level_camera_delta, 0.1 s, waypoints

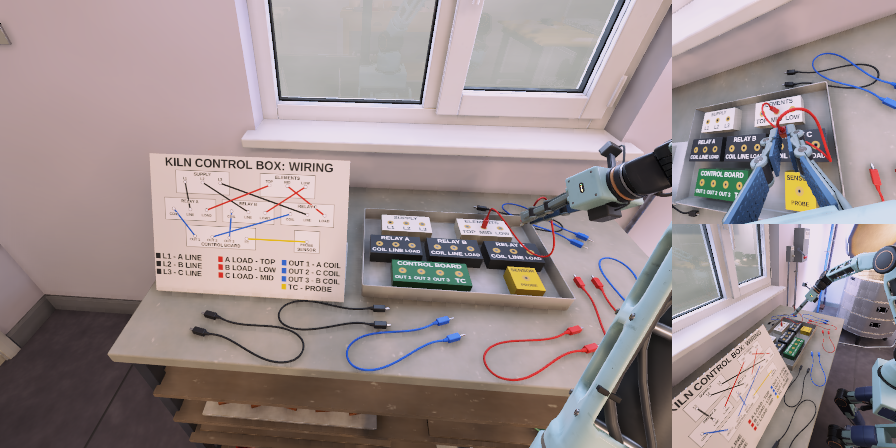R 437 448 574, -25 80 54, 97 23 12, 11. Base. Camera 588, 0 63 77, 100 0 0

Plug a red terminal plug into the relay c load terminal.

R534545480510475476489 B500499500
